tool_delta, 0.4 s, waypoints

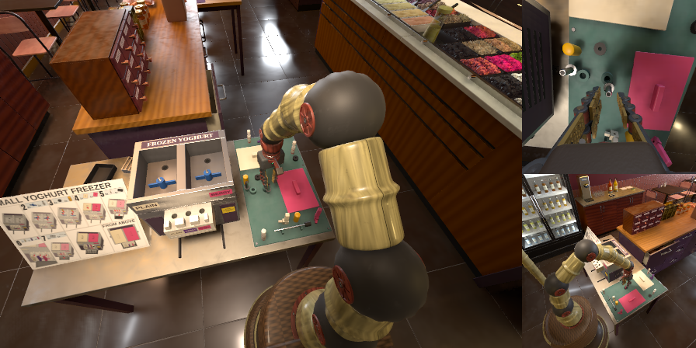R 37 784 526, 0 100 -1, 93 1 38, 30. Base. Camera 888, 0 81 58, 100 0 0

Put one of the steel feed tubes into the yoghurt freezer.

R501500552 B500500500
